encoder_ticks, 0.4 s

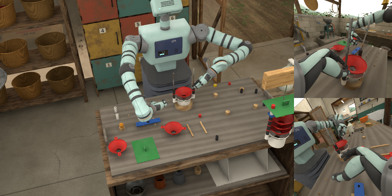R joints 93 40 -118 41 -126 -138 3, 469 -186 144, -91 7 -42, 12 99 -9, 55, tips 13 7 105, 20 74 105, 6 73 105. L joints 52 65 -47 122 105 -46 55, 406 61 155, -37 -64 -67, -86 51 0, 7, tips 12 -26 105, 13 -53 105, 5 -37 56. Torso joints 269. Base. Camera 1873 -493 1306, -78 14 -62, 24 97 -8
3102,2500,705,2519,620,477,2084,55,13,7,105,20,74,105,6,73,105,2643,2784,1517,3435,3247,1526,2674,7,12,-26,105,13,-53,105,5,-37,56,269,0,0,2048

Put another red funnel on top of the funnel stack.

3092,2479,664,2468,605,584,2171,33,13,15,105,20,66,106,6,65,105,2641,2798,1533,3419,3296,1514,2637,17,12,-19,105,13,-60,105,5,-35,59,269,0,0,2048
